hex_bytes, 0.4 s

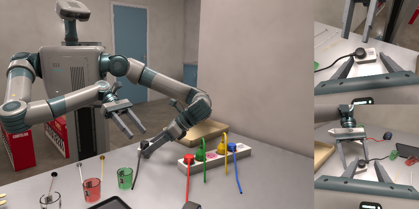R -79 339 844, 63 54 -56, -66 0 -75, 59. L -28 406 855, -71 67 20, 27 0 96, 99. Camera 438, 0 26 97, 100 0 0

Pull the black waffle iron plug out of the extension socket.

7F28018527E27FF80E8A08197F286D8447F57D6679
